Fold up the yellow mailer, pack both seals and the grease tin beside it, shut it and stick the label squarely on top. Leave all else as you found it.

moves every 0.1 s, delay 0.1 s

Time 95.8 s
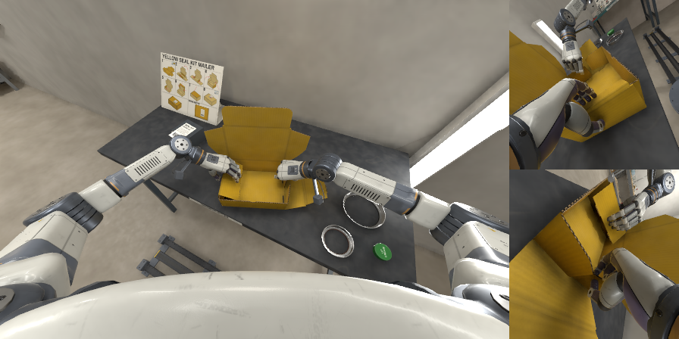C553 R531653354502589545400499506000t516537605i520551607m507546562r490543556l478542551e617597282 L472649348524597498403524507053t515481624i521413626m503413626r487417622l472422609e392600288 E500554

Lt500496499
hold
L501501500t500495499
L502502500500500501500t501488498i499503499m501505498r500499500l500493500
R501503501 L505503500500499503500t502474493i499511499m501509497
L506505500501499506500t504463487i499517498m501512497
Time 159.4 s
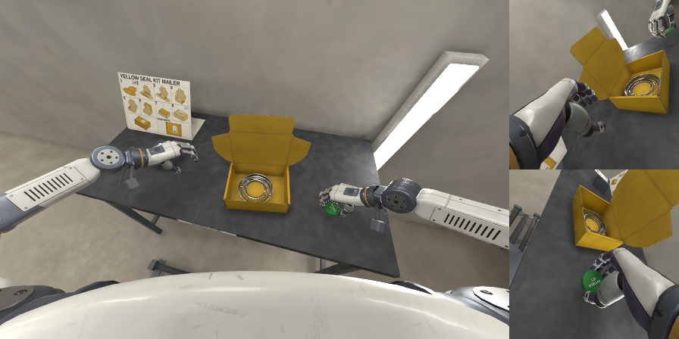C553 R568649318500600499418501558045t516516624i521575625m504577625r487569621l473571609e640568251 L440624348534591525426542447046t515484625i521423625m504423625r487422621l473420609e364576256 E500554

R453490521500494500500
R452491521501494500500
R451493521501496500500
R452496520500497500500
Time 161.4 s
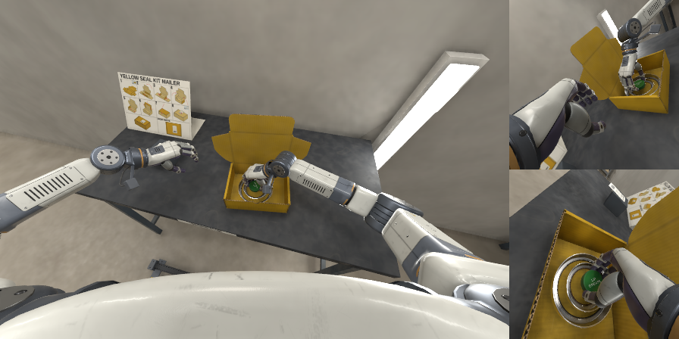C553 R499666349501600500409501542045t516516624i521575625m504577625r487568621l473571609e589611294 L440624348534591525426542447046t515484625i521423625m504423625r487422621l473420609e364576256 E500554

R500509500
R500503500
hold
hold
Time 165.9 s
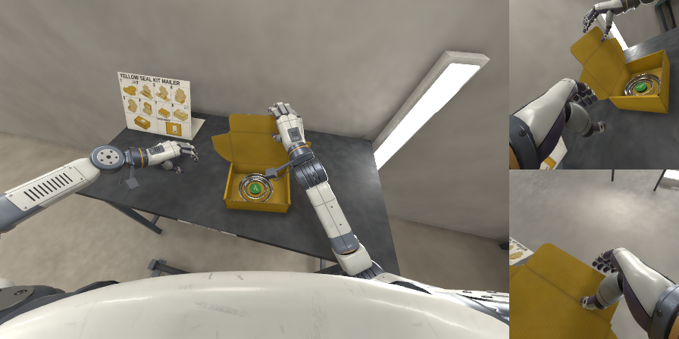C553 R516596371470545585486410542071t515504624i521590626m504590626r487590622l473591608e573635258 L440624348534591524426542447046t515484625i521423625m504423625r487422621l473420609e364576256 E500554

R500515501502500501500
R501505502505500501500
R502504502509500503500
R503504500514500506500i501498500
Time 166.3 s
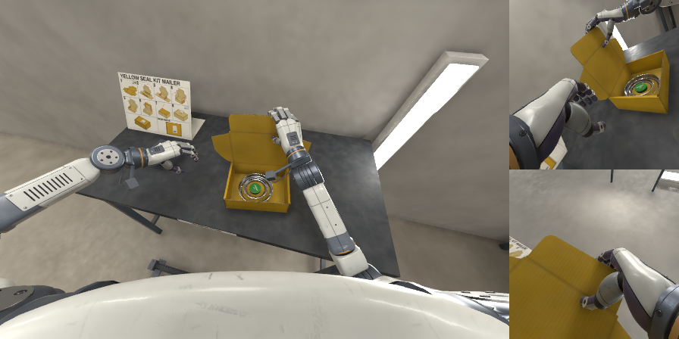C553 R516600372470541586486409539072t516504624i521591626m504590626r487590622l473593608e571636256 L440624348534591525426542447046t515484625i521423625m504423625r487422621l473420609e364576256 E500554

R503504498517500507500t499501500
R503505497518500506500l499497501
R503506497518500506500i500498500
R503507498518500507500t499503500l499496502
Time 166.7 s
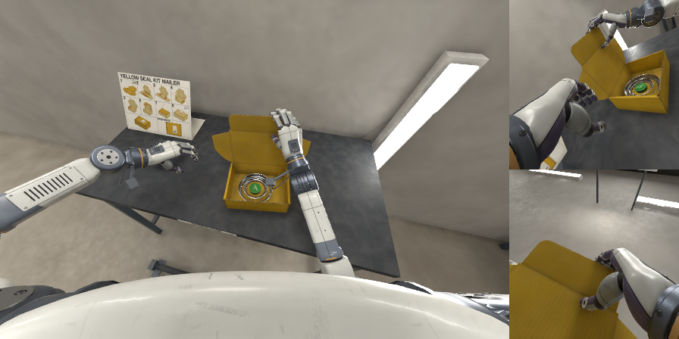C553 R517600371467515593495401514074t516502624i522591625m504590626r487590622l472594608e556638248 L440624348534591525426542447046t515484625i521423625m504423625r487422621l473420609e364576256 E500554

R503507499518500507500e480498503
R503508497517501507500t499504500i499495500l500495502e491499506
R499512485506501503500i499494500e504501489
R494517472494501499500i499494500m500498499e510502467
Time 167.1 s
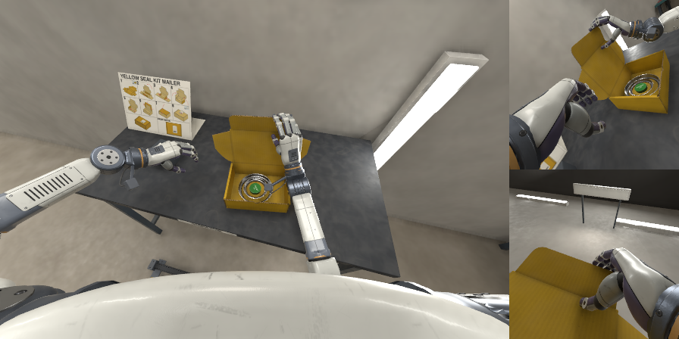C553 R518600370466492594503400492075t515502624i521592625m504592626r487591622l472593608e551638249 L440624348534591525426542447046t515484625i521423625m504423625r487422621l473420609e364576256 E500554

R495523465487500496500t500501500m500496499r501498500e511501455
R496526465485500496500t500499500i500491501l501493502
R496526471485500496500i500491501m501494499r501497500
R497524476486499496500i500492501m501495500l501495501
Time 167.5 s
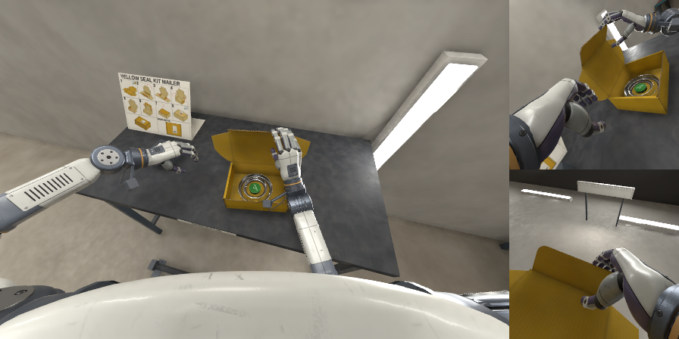C553 R516608354467507594498400507071t515505624i521591625m503591625r488590622l472591609e556638229 L440624348534591525426542447046t515484625i521423625m504423625r487422621l473420609e364576257 E500554

R498526477486499495500m501496500
R499526477486500495500r500501500l501500500
R499528481485500495500l500504499
R500528487486500495500i500497500
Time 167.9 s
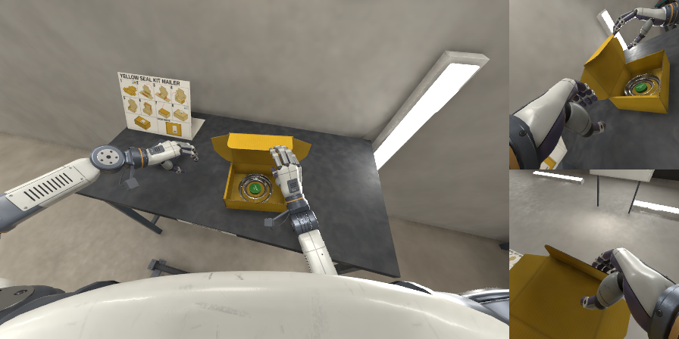C553 R516618345468525591492403524069t514504624i521587626m504589625r488590622l473587609e559636219 L440624348534591525426542447046t515484625i521423625m504423625r487422621l473420609e364576256 E500554

R501525499488500495500i500498500l500503499
R501519506490500496500i500499500m500498500l500501500
R500506501493500498500i500503500
R499491491i500504500r500499500
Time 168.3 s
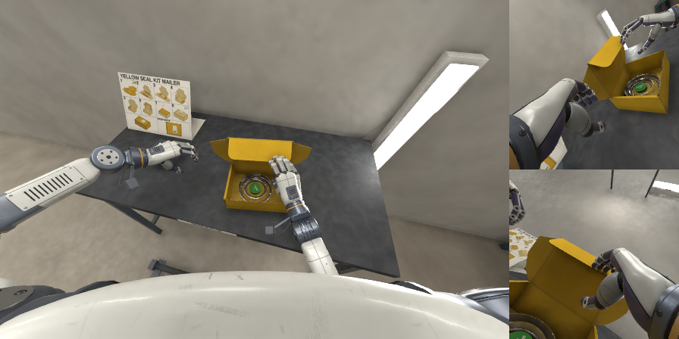C553 R516628343470543585486410541069t514504624i521585626m505590625r488591622l473592608e563635215 L440624348534591525426542447046t515484625i521423625m504423625r487422621l473420609e364576256 E500554

R499479485498500500500i500504500
R499473483
R498471483498500499500m499500500
R498473484498500499500m500502500
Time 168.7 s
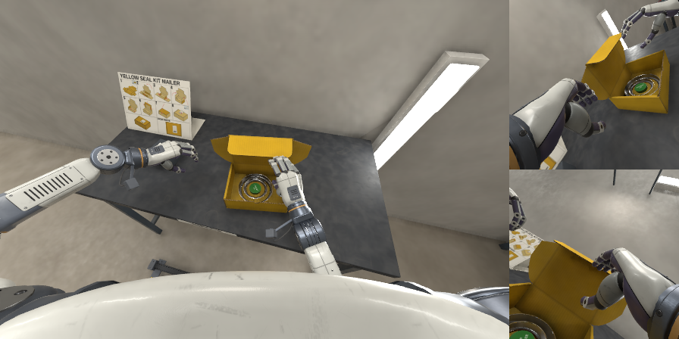C553 R516620336471546584485411543069t514504624i521589626m504587625r488591622l473591608e565633211 L440624348534591525426542447046t515484625i521423625m504423625r487422621l473420609e364576256 E500554

R500483491m500502500
R500494497
hold
R500500500
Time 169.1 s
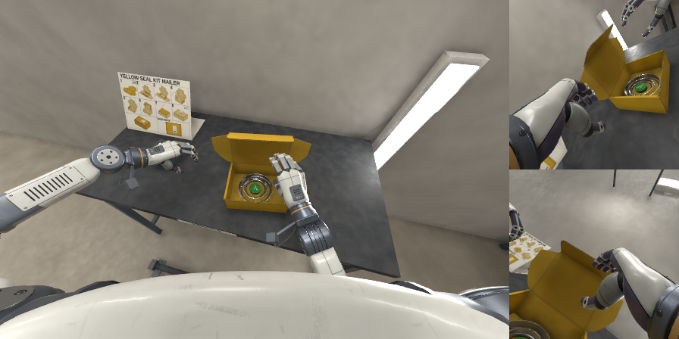C553 R516614333471547583485412545070t514504624i521589626m504589625r488590622l473591608e565632209 L440624348534591525426542447046t515484625i521423625m504423625r487422621l473420609e364576256 E500554

R503501501t501506500i500495500m500495500r500495500l500495501 L500501500501499500500t500503499i500497500m500497500r500497500l500497500
R518506504499503500500i500491500 L501501500504494498500
R535511507499506500500t500506500i500496500m500495500r500495500l500495500 L503502501507490495500t500502500
R544513508499508500500t500505500i500496500m500495500r500495500l500496500 L504503501509488493500
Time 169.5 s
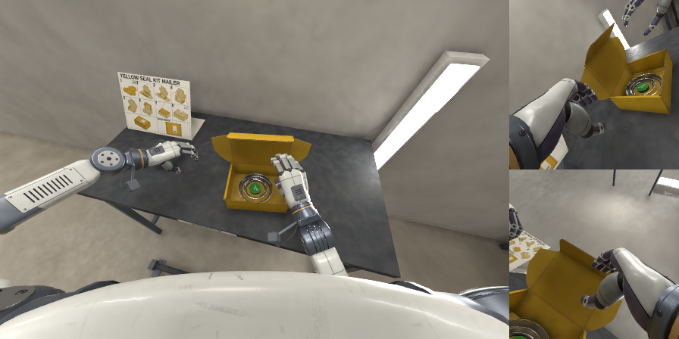C553 R519615334472548583485412545062t515508624i521585626m504586625r488587622l473587609e566632209 L440624348534590528429544446050t515486624i521421625m504421625r487420621l473417609e364576255 E500554

R546514509499508500500t500504500m500499500r500495500 L504503501510487493500
R545514510499508499500t501516499i500491499m500496500 L503503501510486494500
R544514510499508499500t500506500i500497500m500498500 L503504501509487494500
R544514510499509500500t500498500i500501500 L503504501509487494500
